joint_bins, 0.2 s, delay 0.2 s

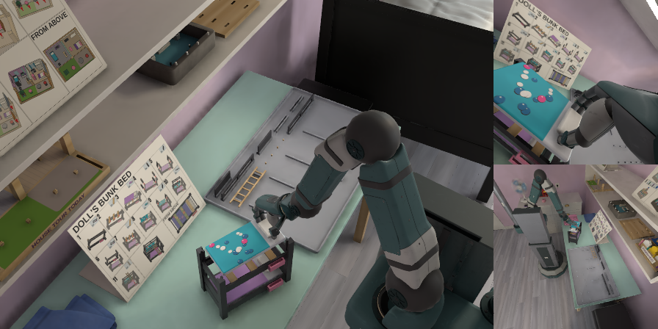R joints 103 24 139 -22 6, -15 -424 241, 6 -4 -100, -30 -95 2, 49, tips 15 9 125, 20 73 125, 3 73 124. Torso joints 757. Base. Camera 724 81 1508, -53 -40 -75, -60 80 -1

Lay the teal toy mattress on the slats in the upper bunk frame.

128 130 128 126 128 93 128 128 128 128 128 128 128 128 128 128 128 128 128
